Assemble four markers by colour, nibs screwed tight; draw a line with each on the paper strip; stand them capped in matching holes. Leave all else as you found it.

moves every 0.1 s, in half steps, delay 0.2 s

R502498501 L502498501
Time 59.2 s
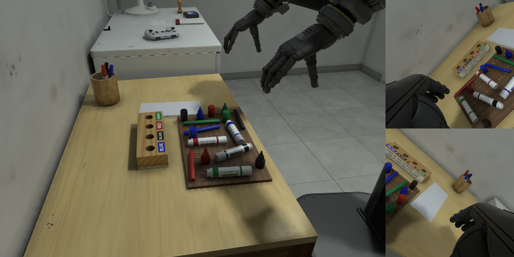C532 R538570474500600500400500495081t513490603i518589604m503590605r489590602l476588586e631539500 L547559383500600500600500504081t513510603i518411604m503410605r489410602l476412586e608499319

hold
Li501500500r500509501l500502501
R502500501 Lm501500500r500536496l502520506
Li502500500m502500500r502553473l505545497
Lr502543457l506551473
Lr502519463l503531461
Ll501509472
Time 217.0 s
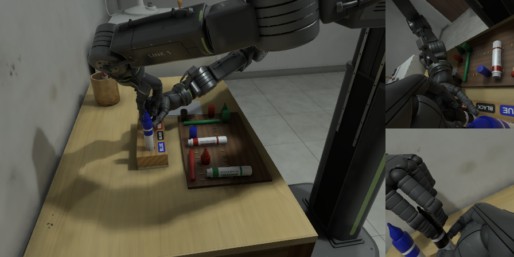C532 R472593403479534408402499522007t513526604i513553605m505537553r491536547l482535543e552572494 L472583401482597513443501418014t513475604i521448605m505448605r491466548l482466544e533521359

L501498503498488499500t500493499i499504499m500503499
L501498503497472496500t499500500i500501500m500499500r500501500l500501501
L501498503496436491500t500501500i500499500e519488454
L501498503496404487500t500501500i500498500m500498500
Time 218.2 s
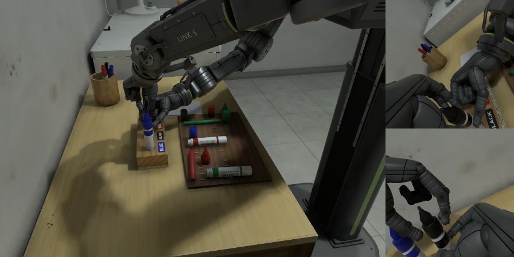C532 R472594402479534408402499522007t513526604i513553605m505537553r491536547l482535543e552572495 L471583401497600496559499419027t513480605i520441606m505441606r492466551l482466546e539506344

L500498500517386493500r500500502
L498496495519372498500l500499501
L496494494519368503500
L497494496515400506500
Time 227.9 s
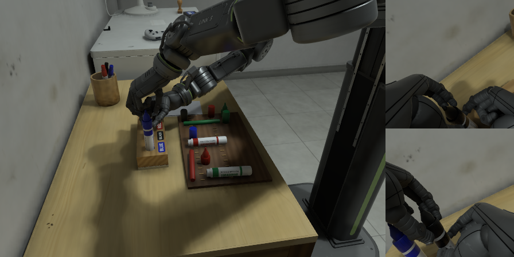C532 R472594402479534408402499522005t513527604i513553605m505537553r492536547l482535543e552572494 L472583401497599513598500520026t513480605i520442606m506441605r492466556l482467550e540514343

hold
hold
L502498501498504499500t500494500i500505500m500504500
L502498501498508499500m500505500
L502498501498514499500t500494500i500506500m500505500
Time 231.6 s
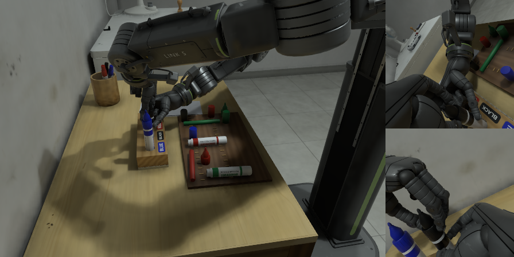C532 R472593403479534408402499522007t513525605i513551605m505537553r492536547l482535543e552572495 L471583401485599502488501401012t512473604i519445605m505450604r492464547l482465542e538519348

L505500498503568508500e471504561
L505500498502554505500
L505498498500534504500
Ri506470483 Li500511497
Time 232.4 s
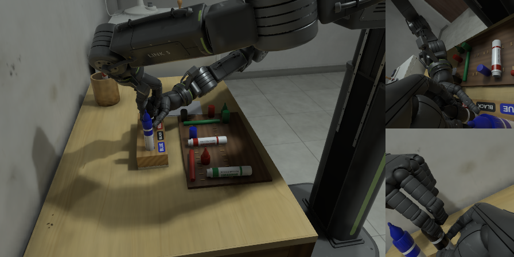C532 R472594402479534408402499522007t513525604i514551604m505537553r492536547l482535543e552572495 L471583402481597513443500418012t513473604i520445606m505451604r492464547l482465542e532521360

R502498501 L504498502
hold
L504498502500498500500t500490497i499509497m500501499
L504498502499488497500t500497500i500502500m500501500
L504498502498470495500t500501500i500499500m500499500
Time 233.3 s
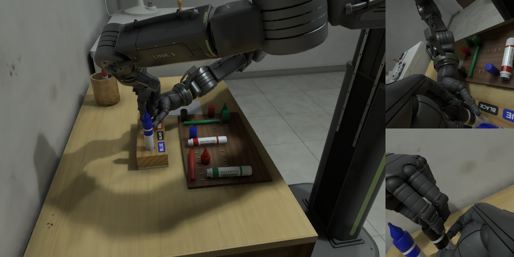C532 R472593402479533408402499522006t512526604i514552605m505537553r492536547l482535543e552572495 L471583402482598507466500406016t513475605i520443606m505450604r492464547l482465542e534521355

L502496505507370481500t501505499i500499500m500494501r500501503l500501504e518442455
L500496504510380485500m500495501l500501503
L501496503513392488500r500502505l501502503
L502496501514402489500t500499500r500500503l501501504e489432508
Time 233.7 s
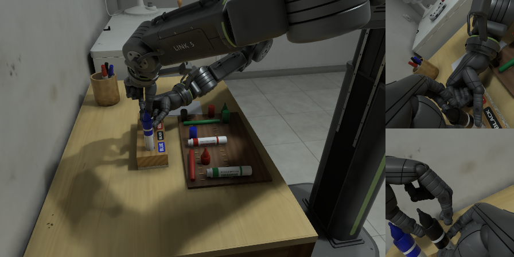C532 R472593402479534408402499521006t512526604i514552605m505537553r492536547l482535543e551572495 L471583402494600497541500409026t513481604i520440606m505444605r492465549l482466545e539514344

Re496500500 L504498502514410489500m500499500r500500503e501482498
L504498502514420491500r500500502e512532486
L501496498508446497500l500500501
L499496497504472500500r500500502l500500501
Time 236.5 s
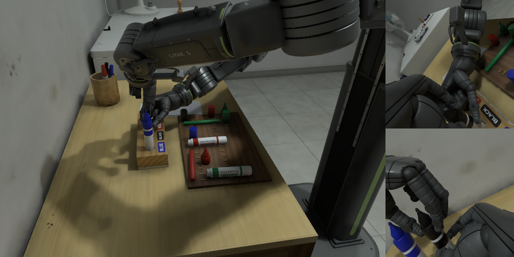C532 R472594402479534408402499522006t514526604i513552605m505537553r492536547l482535543e552572494 L472583401487599501505501400015t516478604i520450606m505452604r492466549l482467545e539518346

Lr499499499l500499499
Rt504536480
hold
hold
Rt503528488i504475488 Lt495490498i499507498m500503499r500499500
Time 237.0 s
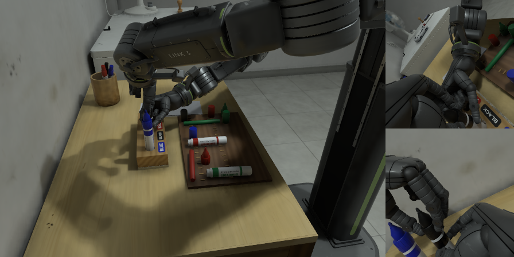C532 R472593402479534408403499522006t514526604i513552605m505537553r492536547l482535543e552572494 L471583401487599501505501400014t515478604i520450606m505452605r491465547l482466543e539518346

Rt501510497i501491497 Lt498497499i500503499m500501499
Rt500499500i499500500 Lt500501500i500499500m500499500r500501500
Rt500499500i499501500 Lt500501500i500499500m500498500r500501500
Rt500499500i500502500 Lt500502500i500498500m500498500
Rt500499500i500502500 Li500498500m500497500
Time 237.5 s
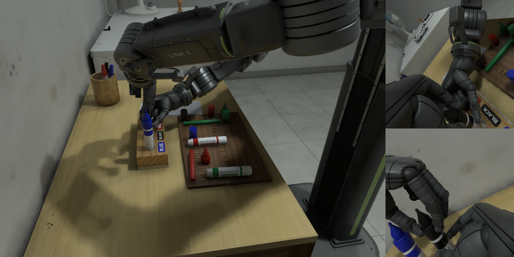C532 R472593402479534408403499522009t513524605i513553605m505537553r492536547l482535543e552572494 L472583401487599501505501400016t515479604i520449606m505451605r491465547l482465543e539518346

Rt500494499i500505500m500500501r500499501l500500501 Lt499505500i499493500m500493500r500500501l500500501
Ri500506500m500499505r500500503l500499503 Lt498505500i500491500m500490501r500500503l500501503
Rt500496500i500504500m500498506r500498505 Lt498502500i500493499r500501503
Rt500499500i500501500m500499506r500499503l500499504 Lt498499500i500497499r500501505l501501504
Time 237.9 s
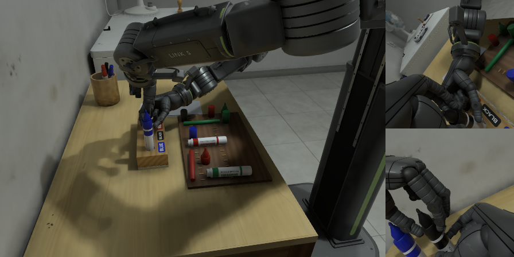C532 R472593402479534408402499522013t513521605i513556605m505537553r492536547l482535543e552572494 L472583401487599501504501400023t515482604i520445606m505447605r491465547l482465543e539518346

R503498504m500500505r500498503l500499503 Ll500500503
R503494511m500501503r500499503l501499503 L504488502r500500503
R507488522504496500500 L506476501r500500502l500500501
R511482531516484499500r500500502 L511456497500498500500r500500502l500500501
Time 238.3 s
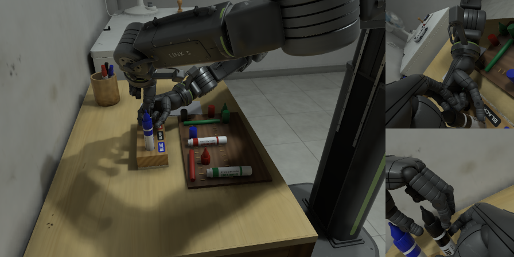C532 R472593402479534408402499522018t513518604i513560605m505536560r492534552l482533548e551572495 L472583401487599501504501400031t513483604i520439605m505439606r492466553l482467547e539518346

R517476533530470495500m500500501l500500501 L516444490501494498500
R522478527547450495500 L524446472502484496500l501500501
R531486518563434496500 L534464450502470492500
R543492508571422502500 L547498430504452488500e557478433
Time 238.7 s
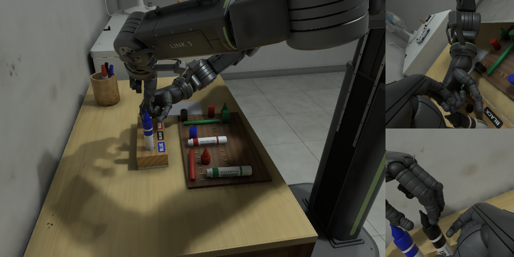C532 R473591406486540410401498515018t513518604i513560605m505536562r492534555l482533550e545568504 L473577401487599501506501400031t513483604i520439605m505439606r492466555l481467549e540515343

R553496502571414507500 L555532418506438485500l500500501e567484431
R563500496565408513500 L555554423506436485500
R567502492560406519500e402270389 L547562439505444487500
R569506488549402527500e435266332 L533554461505460491500
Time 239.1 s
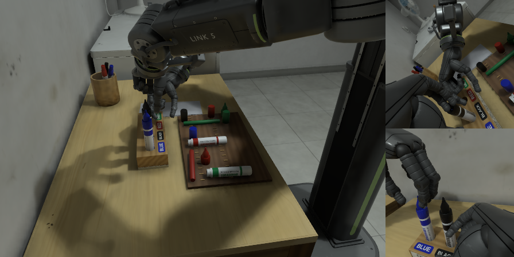C532 R480590407515566427402499479018t513518604i513560605m505536562r492534555l482533550e519540512 L478574392491600500525502403031t513483604i520439605m505439606r492466555l482467549e549511332

R565506488542402533500e476288297 L521540481503476495500
R552506491530410533500e506346321 L513522493
R548508493523416530500e518416368
R547512492515418528500e517470419
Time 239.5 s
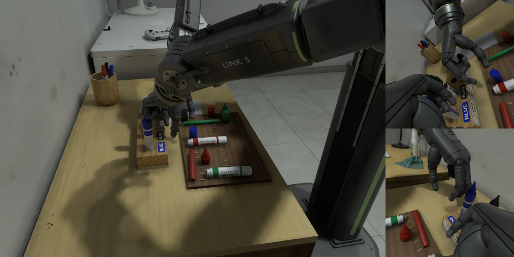C532 R494592405535589471433502426018t513518604i513560605m505536562r492534555l482533550e506505491 L486585382499600502554502416031t513483604i520439605m505439606r492466555l482467550e556511327

R545516491509414527500e511504447 L500498504
R538520492502416526500e506524471
R527518496498428521500e502530487
R517512497496448516500e498532499
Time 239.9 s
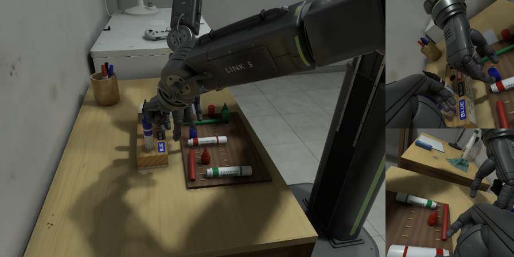C532 R502594404527596496476502403018t513518604i513560605m505536562r492534555l482533550e509495474 L487586382499600502556502417031t513483604i520439605m505439606r492466555l482467550e556512327

R509506500497472510500
R504502502
hold
hold
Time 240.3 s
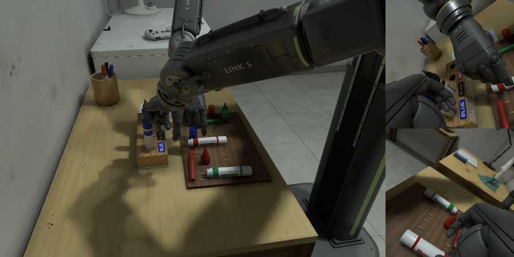C532 R505597403517599502510501400018t513518604i513560605m505536562r492534555l482533550e509500473 L486586382499600502555502417031t513483604i520439605m505439606r492466555l482467550e556512327

R502510501500498500500
R503522504499498497500
R503536504e500546504
R503544504499498497500e501558507
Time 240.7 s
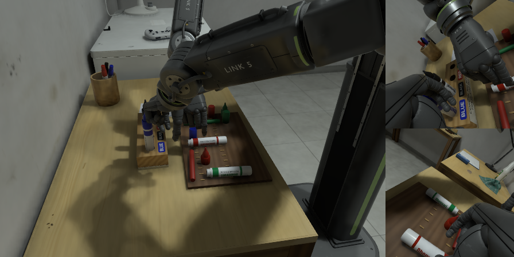C532 R505598403516599502511501401018t513518604i513560605m505536562r492534555l482533550e509500473 L486586382499600502555502417031t513483604i520439605m505439606r492466555l482467550e556512327

R503542504e502556505
R501532503e504540506
R501518503
hold
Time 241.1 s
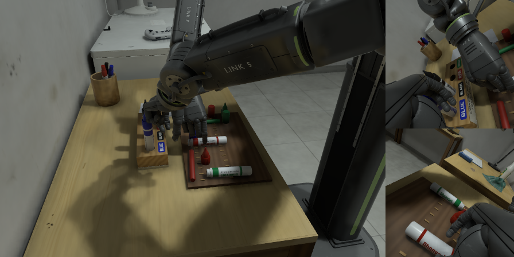C532 R505604403517598502513500401018t513518604i513560605m505536562r492534555l482533550e509508474 L486586382499600502555502417031t513483604i520439605m505439606r492466555l482467550e556512327

hold
hold
Rt500502500i500498500
Rt500504500i500496500
Ri500495500
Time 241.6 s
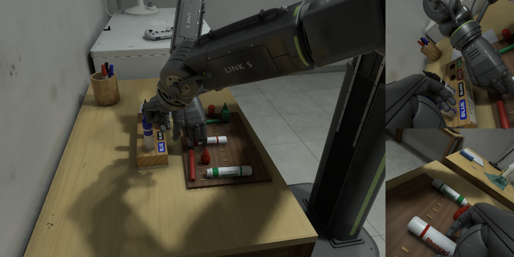C532 R505607403518598502513500401018t513518604i513560605m505536562r492534555l482533550e509511474 L486586382499600502555502417031t513483604i520439605m505439606r492466555l482467550e556512327

Rt500503500i500495500
Rt499503500i500495500
Ri500495500
Rt500503501i500501500
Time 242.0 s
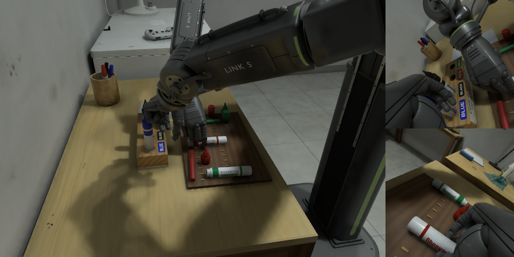C532 R505607403517598502513500401011t513522604i513555605m505536562r492534555l482533550e509511474 L486586382499600502555502417031t513483604i520439605m505439606r492466555l482467550e556512327

Rt500503500
Rt500501500i501494499
Rt500505498i501488497m500500498r500500499l500501498
R504496502t501506498i502487497m500500497r500500497l501500498
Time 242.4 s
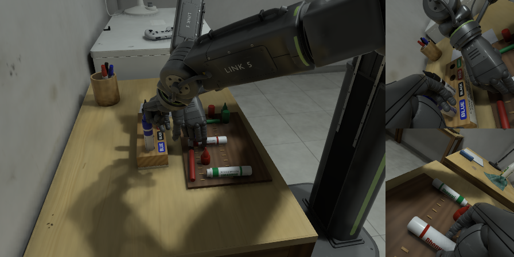C532 R505607403517598502513500401009t513524605i513555606m505536563r492534555l482533550e509511474 L486586382499600502555502417031t513483604i520439605m505439606r492466555l482467550e556512327

R503490504t501509498l501500498
R503478504496498503500m500500497r500500498l501500498
R499462506487496512500i501491497r500500498e491484540
R497446510477492522500m500500497r500500498l500500498
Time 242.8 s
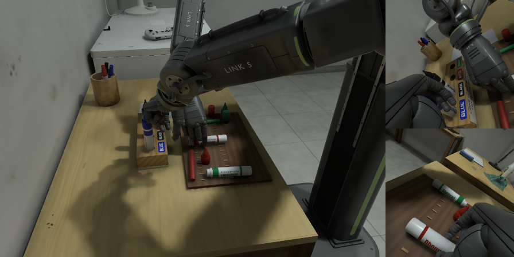C532 R505606403517598502513500401008t513523604i514551606m505536560r492534553l483533548e509511474 L486586382499600502555502417031t513483604i520439605m505439606r492466555l482467550e556512327

R486434520462486539500
R468426527451482556500m500500497r500500498l500500498
R449428534447484572500
R432434537448488584500
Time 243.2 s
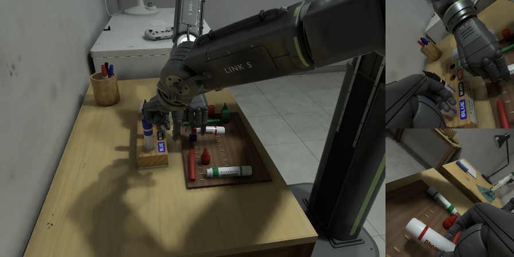C532 R503597404502599488519488403008t513523605i513551605m506537557r492533551l482533546e507507483 L486586382499600502555502417031t513483604i520439605m505439606r492466555l482467550e556512327

R417444539455492592500m500501498r500501498l500501499
R408456538464498596500
R410474535474506599500
R417490531482512601500
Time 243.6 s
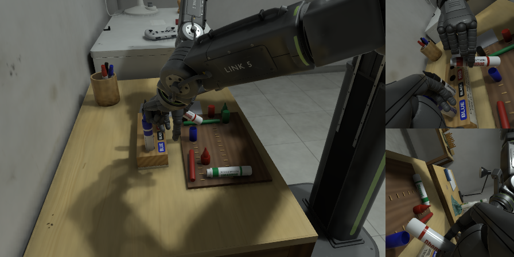C532 R492587408465586462534474410008t513523605i513551605m506537554r492534549l482533544e509514506 L486586382499600502555502417031t513483604i520439605m505439606r492466555l482467550e556512327

R432506523490518598500e538590517
R446516517496520590500m500500499r499501499l500501499
R466520510499518572500
R480518503502514553500
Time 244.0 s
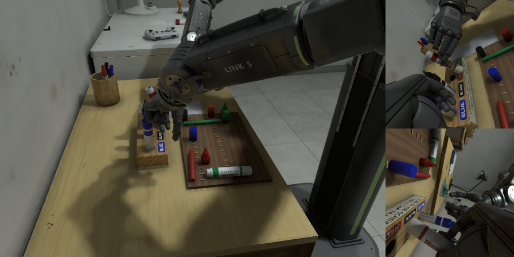C532 R475583414420543458541488410009t513523605i513551605m506538553r492534548l482534544e516529517 L486586382499600502555502417031t513483604i520439605m505439606r492466555l482467550e556512327

R492512503501508532500
hold
R502504501500502504500
hold
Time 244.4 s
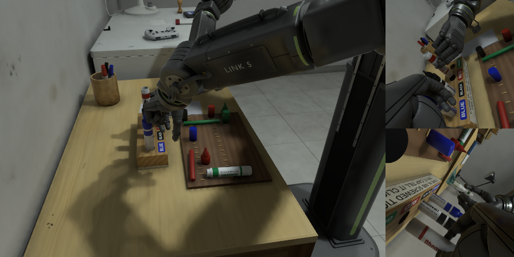C532 R470585415408518464537500407009t513523605i513551605m506538552r491535547l482535543e518537514 L486586382499600502555502417031t513483604i520439605m505439606r492466555l482467550e556512327

hold
hold
R503500499
R503504499499500497500
R501506498i501492498r500501500
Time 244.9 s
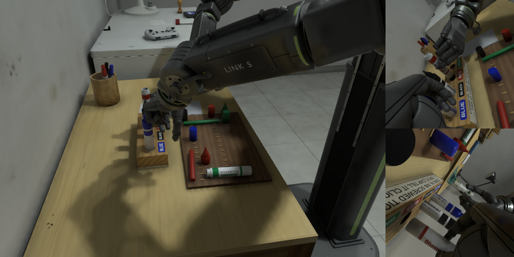C532 R470585414408517465536500407009t513523605i513551605m506538552r491535547l482535543e519538514 L486586382499600502555502417031t513483604i520439605m505439606r492466555l482467550e556512327

R501506498497500496500
R501504498t502511497
hold
hold
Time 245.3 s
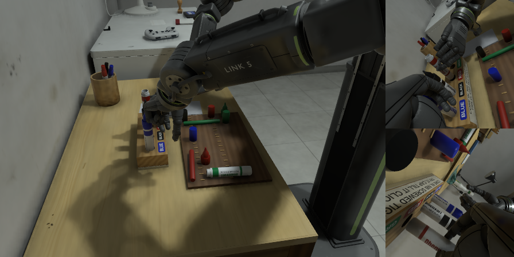C532 R470586414408518464536499407009t513524605i513552606m506538552r491536547l482535543e519539513 L486586382499600502555502417031t513483604i520439605m505439606r492466555l482467550e556512327

Rt500509497i501490497
hold
hold
R502498501504500502500
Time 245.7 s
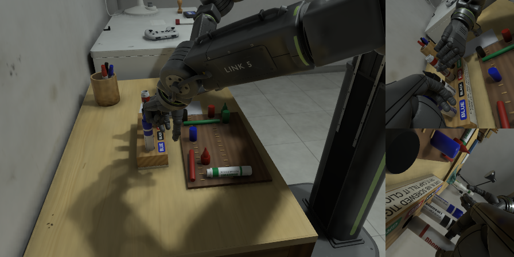C532 R470587414408518464536498407008t514524604i513552606m506538552r491536547l482535543e519539513 L486586382499600502555502417031t513483604i520439605m505439606r492466555l482467550e556512327

R504498502505500503500
R504498502507500504500
R503498504507500504500
hold
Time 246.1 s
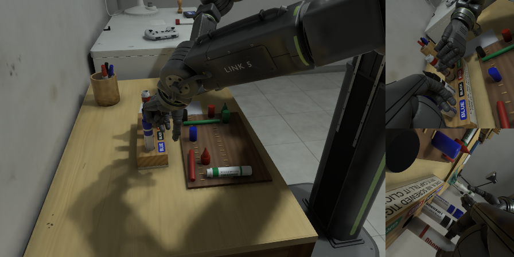C532 R470587414408518465536501407008t513524604i513552606m506538552r491536547l482535543e519539513 L486586382499600502555502417031t513483604i520439605m505439606r492466555l482467550e556512327

hold
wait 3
R500498500498500499500
R500502500
R500506500498500499500
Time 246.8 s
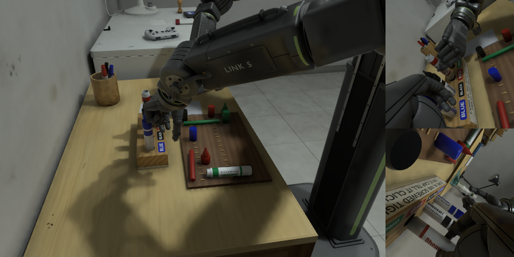C532 R470587414408518465536504407008t513524604i513552606m506538552r491536547l482535543e518538513 L486586382499600502555502417031t513483604i520439605m505439606r492466555l482467550e556512327

R502510501
R502512501
R502512501
R502514501
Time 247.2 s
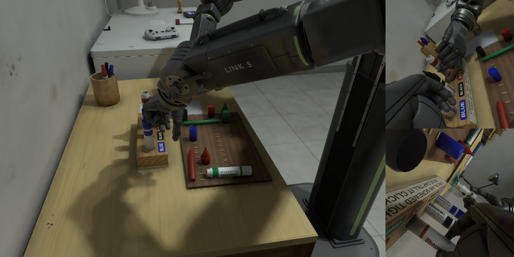C532 R470588414408518465536503407008t513524604i513552606m506538552r491536547l482535543e519539513 L486586382499600502555502417031t513483604i520439605m505439606r492466555l482467550e556512327

R502514501
R502514501
R502512501
R502512501
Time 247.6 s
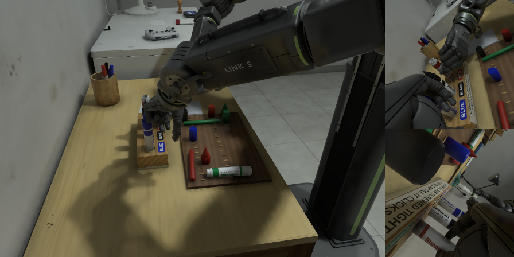C532 R470590414408518465536503407008t513524604i513552606m506538552r491536547l482535543e520540512 L486586382499600502555502417031t513483604i520439605m505439606r492466555l482467550e556512327

R502512501
R502512501
R502512501
R502512501t499509498
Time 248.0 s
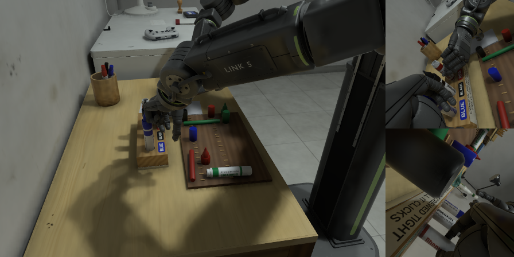C532 R470593414408518465536503407008t513524604i513552606m506538552r491536547l482535543e520542511 L486586382499600502555502417031t513483604i520439605m505439606r492466555l482467550e556512327

R502510501e498500490
hold
R501502503
hold
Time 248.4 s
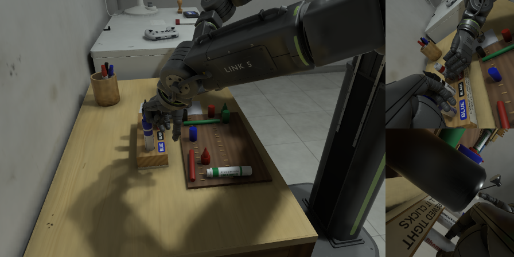C532 R470595414408518465536502407008t512524604i513552606m506538552r491536547l482535543e521543510 L486586382499600502555502417031t513483604i520439605m505439606r492466555l482467550e556512327

hold
hold
Rt500504499i501495499
Rt500499500i500499500
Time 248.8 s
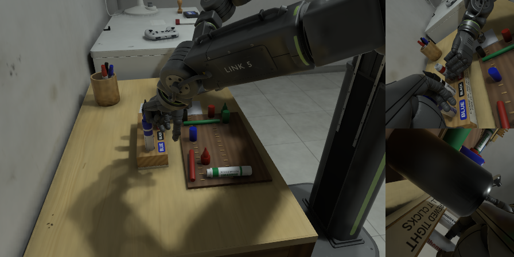C532 R470596414408518465536503407008t512524604i513552606m506538552r491536547l482535543e520543509 L486586382499600502555502417031t513483604i520439605m505439606r492466555l482467550e556512327

Ri500501500
Rt500499500i500501500
Rt500498500i500502500
Rt500497500i500503500
Rt500493500i500508499m500499504r500500502l500499502
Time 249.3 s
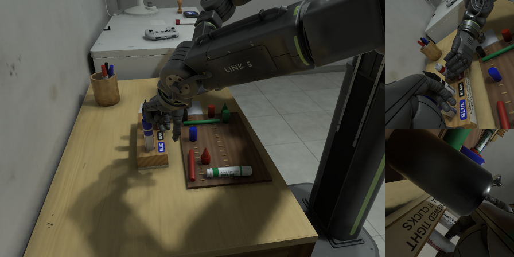C532 R470596414408518465536503407011t512522604i513554606m506538552r491536547l482535543e520543509 L486586382499600502555502417031t513483604i520439605m505439606r492466555l482467550e556512327

Rt500496500i500506499m500499505r500499503l501498503
Rt500498500m500500505r500498506l500498504
Rm500500505
R507496504m500500505r500500503l500500502
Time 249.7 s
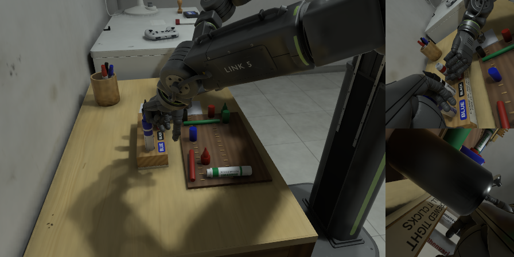C532 R470596414408518465536503407019t512517604i513560605m506537556r491535549l482534545e520543509 L486586382499600502555502417031t513483604i520439605m505439606r492466555l482467550e556512327

R515492506501498498500r500500502
R527488509505492494500r500500502l501500501
R539482511514484487500l501500501
R546480506524470479500l500500501
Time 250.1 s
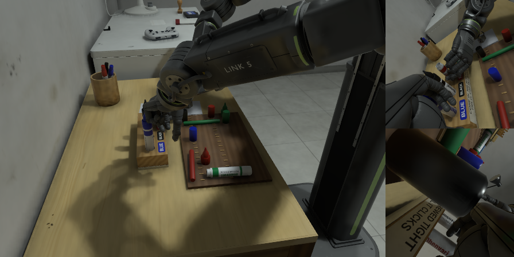C532 R471595414408518465536503407019t512517604i513561605m506536562r491534554l482533548e520542510 L486586382499600502555502417031t513483604i520439605m505439606r492466555l482467550e556512327

R551480492538452470500l500500502
R554482474547438466500
R557486455554428465500
R561494437556422470500
